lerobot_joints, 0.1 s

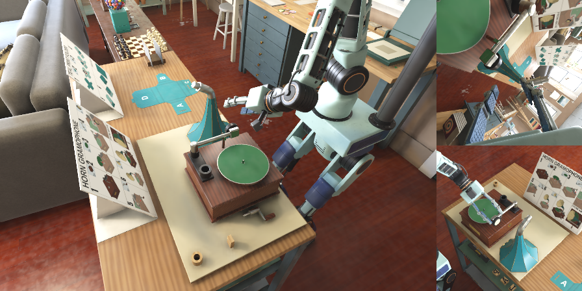R joints 14 15 39 132 -64 74 6, 389 -96 250, 14 -78 -61, 82 -25 52, 59. Torso joints 341. Base. Camera 767 506 794, -32 -62 -72, -90 44 1
{"j1.pos": 14.4, "j2.pos": 14.5, "j3.pos": 38.6, "j4.pos": 131.9, "j5.pos": -63.6, "j6.pos": 73.8, "j7.pos": 5.6, "grip.pos": 43, "t1.pos": 340.9, "forward.pos": 0.0, "left.pos": 0.0, "turn_left.pos": 0.0}

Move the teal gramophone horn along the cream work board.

{"j1.pos": 24.6, "j2.pos": 4.6, "j3.pos": 35.7, "j4.pos": 128.9, "j5.pos": -51.7, "j6.pos": 61.1, "j7.pos": -3.2, "grip.pos": 43, "t1.pos": 340.8, "forward.pos": -0.1, "left.pos": 0.1, "turn_left.pos": 0.0}
